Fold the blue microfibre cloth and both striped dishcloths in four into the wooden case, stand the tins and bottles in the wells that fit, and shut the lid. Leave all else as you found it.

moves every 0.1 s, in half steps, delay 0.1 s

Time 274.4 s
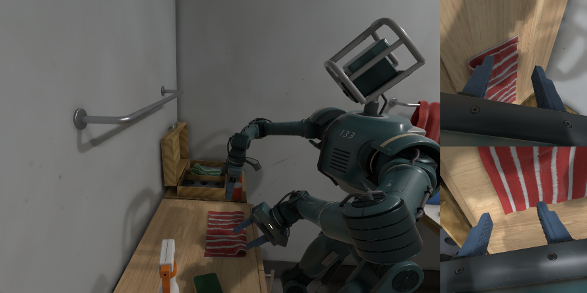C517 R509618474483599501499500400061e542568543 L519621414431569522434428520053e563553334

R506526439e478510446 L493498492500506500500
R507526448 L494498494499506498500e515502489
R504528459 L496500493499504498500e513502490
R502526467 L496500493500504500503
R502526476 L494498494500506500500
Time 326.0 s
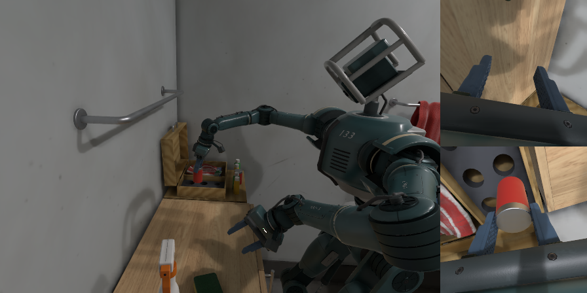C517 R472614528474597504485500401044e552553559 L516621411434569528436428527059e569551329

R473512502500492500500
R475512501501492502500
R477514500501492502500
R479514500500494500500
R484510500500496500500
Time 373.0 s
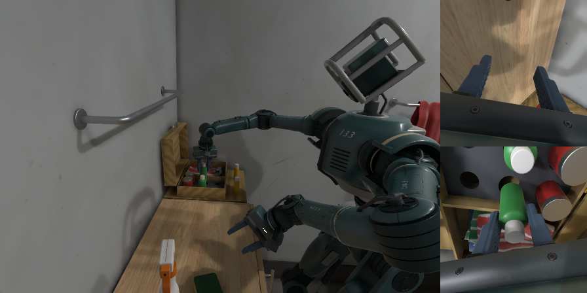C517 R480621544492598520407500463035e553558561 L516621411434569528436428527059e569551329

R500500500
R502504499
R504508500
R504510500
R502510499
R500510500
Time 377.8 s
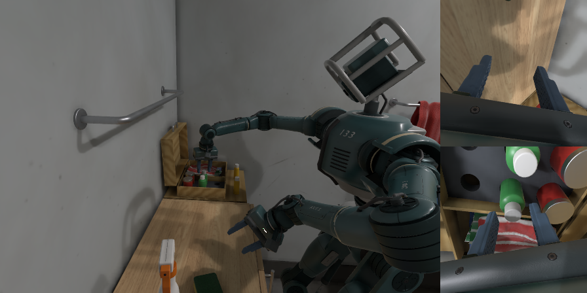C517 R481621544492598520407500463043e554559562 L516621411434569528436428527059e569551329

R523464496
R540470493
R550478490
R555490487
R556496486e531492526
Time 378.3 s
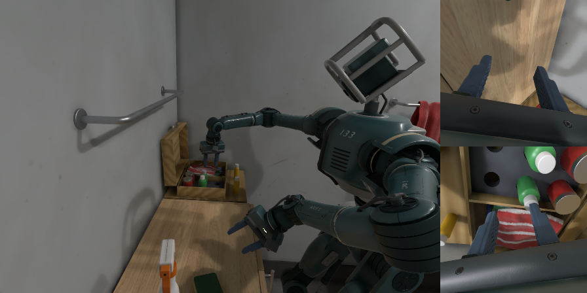C517 R491614542492598520407500463043e561556568 L516621411434569528436428527059e569551329

R558500485499500498500
R557502483
R556502481
R554502482
R552502486
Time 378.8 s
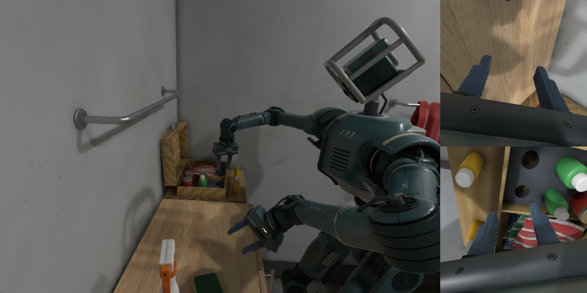C517 R507614537492598519407500463043e569556574 L516621411434569528436428527059e569551329

R547502489
R541504490
R535508493
R529516495
R523524496
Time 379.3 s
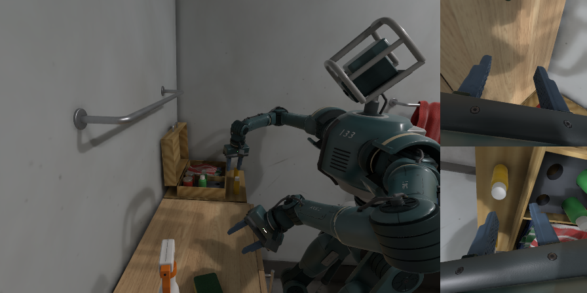C517 R517616535492598519407500463043e575557577 L516621411434569528436428527059e569551329

R521526497
R518522499
R509514499
hold
hold
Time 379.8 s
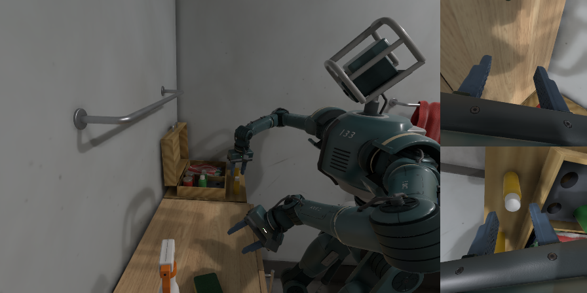C517 R521620534492598519407500463043e576558578 L516621411434569528436428527059e569551329

hold
R500506500
R499514498
R499522498500498500500
R500524500
R500528500e497500499
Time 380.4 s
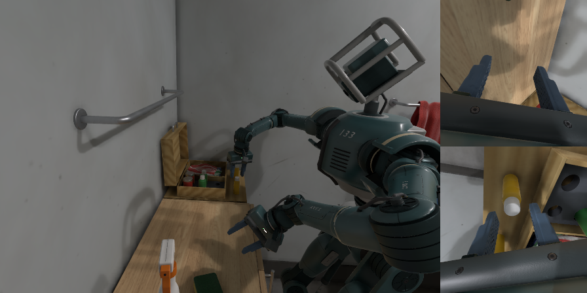C517 R521624534492598519407500462043e576559577 L516621411434569528436428527059e569551329

R498528501
R498526501
R502526499
R502522499
R500518500
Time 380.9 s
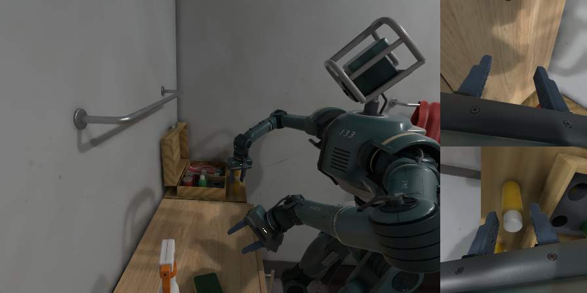C517 R521631534492598519407500462043e575560577 L516621411434569528436428527059e569551329

hold
hold
hold
R500500500
R500500500498500501497
hold
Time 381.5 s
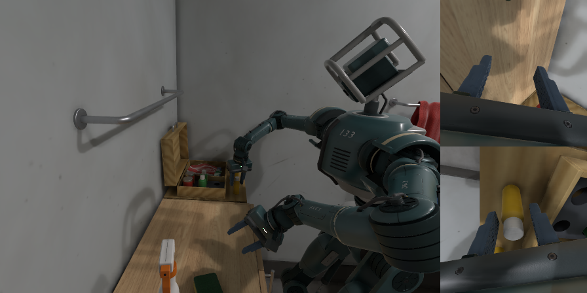C517 R521633534492598519407500462040e575561577 L516621411434569528436428527059e569551329

R500500500500500500497
hold
R500500500500500500497
hold
R500500500500500500497
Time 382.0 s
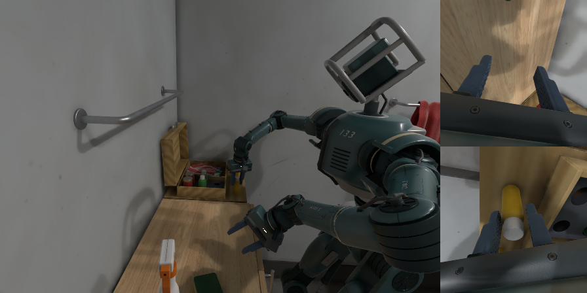C517 R521633534492598519407499462034e575561577 L516621411434569528436428527059e569551329

hold
R500500500500500500497
hold
R500500500500500500497
hold
R500500500500500500497
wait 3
R500490500
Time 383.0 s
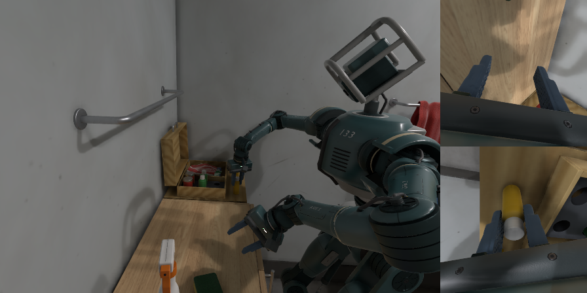C517 R521633534492598519407499462027e575561577 L516621411434569528436428527059e569551329

R500478500
R500470500
R500468500
R500464500
R497462499
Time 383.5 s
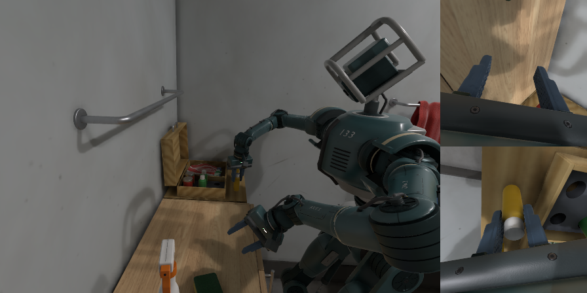C517 R521626534492598519407499462027e576559578 L516621411434569528436428527059e569551329

R490458499
R482456497
R473466493
R464478491
R456488488
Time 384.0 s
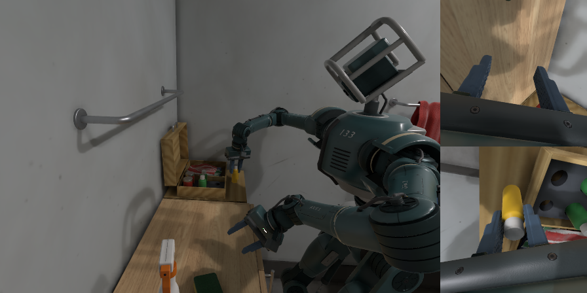C517 R516616533492598519407499462027e572557576 L516621411434569528436428527059e569551329

R451494487e457494474
R449498488
R449500488
R455506489
R460512491
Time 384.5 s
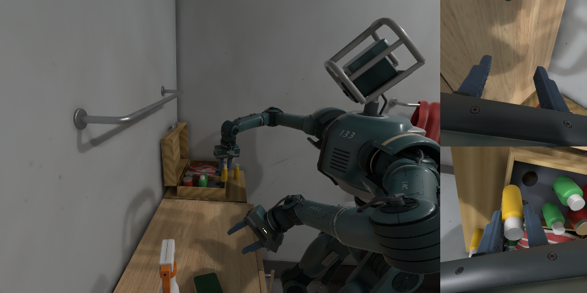C517 R503615530492598519407500462027e562557569 L516621411434570528436428527059e569551329

R468516493
R481520495
R490522499
R495522499
R497514499
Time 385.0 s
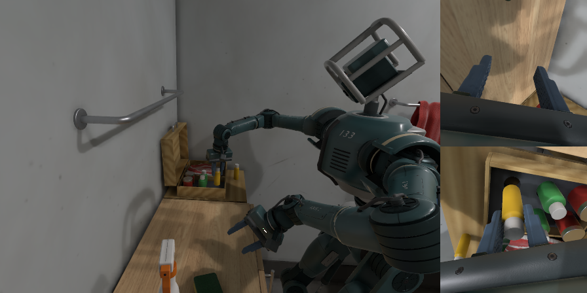C517 R497620529492598519407500462027e558559566 L516621411434569528436428527059e569551329

hold
hold
R502500499
R500504500
R499508503
R499512503
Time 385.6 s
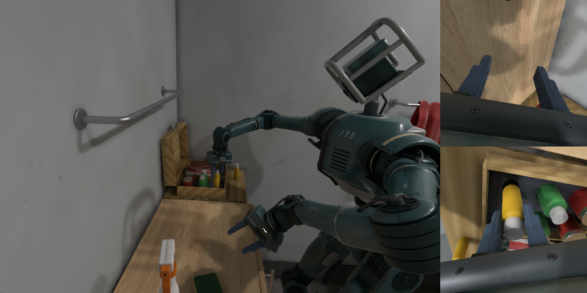C517 R496622528492598519407499462027e558560566 L516621411434569528436428527059e569551329

R500512500
R502508499
R500506500
R500506500
R500508500
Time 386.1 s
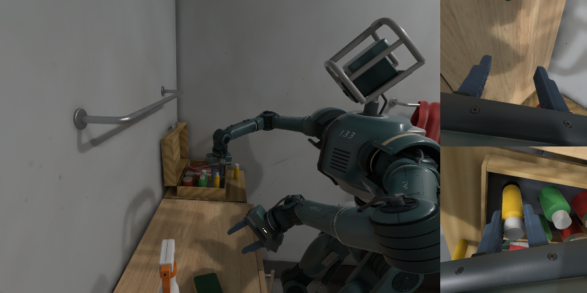C517 R496624529492598519407499462027e558560566 L516621411434569528436428527059e569551329

R500508500
R500506500
R500506500
R500506500
R500506500
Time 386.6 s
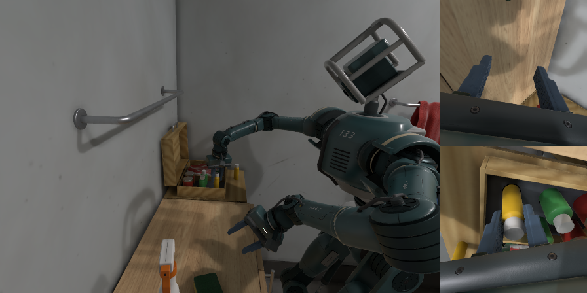C517 R496626529492598519407500462027e558561565 L516621411434569528436428527059e569551329

R500506500
R500506500
R500506500
R500506500
R500506500
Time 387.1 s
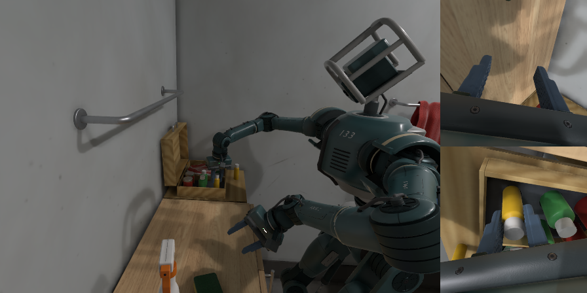C517 R496628529492598519407500462027e558562565 L516621411434569528436428527059e569551329

R500506500
R500508500
R500508500
R500506500
R500504500
